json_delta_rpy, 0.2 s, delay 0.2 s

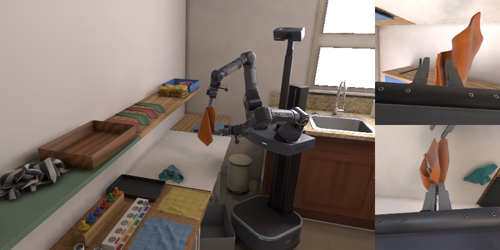R 414 -276 1151, 17 -11 -98, 54 84 0, 4. L 363 -227 963, 27 -91 -31, 96 28 -1, 28. Base. Camera 1532 1277 1670, -49 -81 -33, -86 51 1

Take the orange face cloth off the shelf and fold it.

{"right": {"grip": 0.00}, "left": {"position": {"x": 4.0, "y": -13.6, "z": -2.6}}}
